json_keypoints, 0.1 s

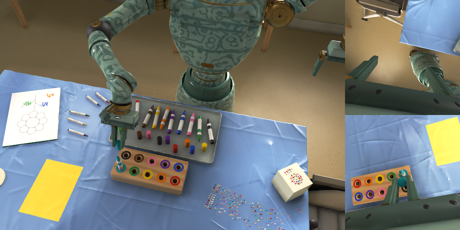R 714 -220 169, 49 -1 -87, -1 -100 0, 18. L 363 440 304, 0 0 -100, 0 -100 0, 110. Base. Camera 1195 73 1046, -58 -13 -80, -23 97 1
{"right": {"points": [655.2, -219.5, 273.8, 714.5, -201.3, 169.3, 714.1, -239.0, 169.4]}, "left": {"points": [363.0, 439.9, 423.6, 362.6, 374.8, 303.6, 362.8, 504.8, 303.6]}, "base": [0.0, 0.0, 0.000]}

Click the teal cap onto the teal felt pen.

{"right": {"points": [677.5, -215.8, 281.5, 737.7, -206.6, 177.6, 737.5, -226.9, 177.7]}, "left": {"points": [362.8, 440.0, 423.6, 362.4, 374.9, 303.7, 362.6, 504.9, 303.6]}, "base": [0.0, 0.2, 0.000]}
